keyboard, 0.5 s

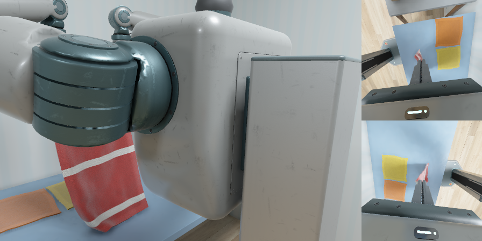R -206 106 916, 0 100 0, 70 0 -71, 3. L -366 108 758, 0 100 0, -71 0 71, 2. Base. Camera 563, 0 22 98, 100 -1 0

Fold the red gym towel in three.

R> a1 r37 L> r37 s1 x2
